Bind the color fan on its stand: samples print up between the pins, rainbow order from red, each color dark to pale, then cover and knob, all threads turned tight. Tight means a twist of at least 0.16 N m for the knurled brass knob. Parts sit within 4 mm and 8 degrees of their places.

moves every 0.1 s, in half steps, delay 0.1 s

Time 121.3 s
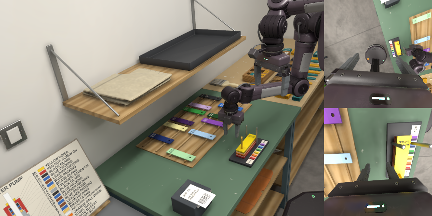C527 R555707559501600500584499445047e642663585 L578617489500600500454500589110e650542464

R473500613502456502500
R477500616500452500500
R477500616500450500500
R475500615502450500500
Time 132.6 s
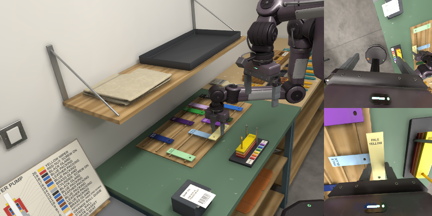C527 R544710570500600499579500439039e634664573 L568617475500600500454500589110e639542449

B465483500
B475488500
B486493500
hold
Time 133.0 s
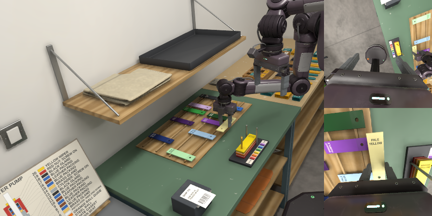C527 R555709585500600499579500439039e645664588 L579617489500600500454500589110e650542464

hold
hold
hold
hold
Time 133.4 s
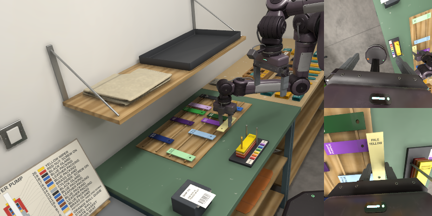C527 R554710585500600500579500439039e645664589 L578618489501600500454500589110e650542465

hold
hold
hold
hold
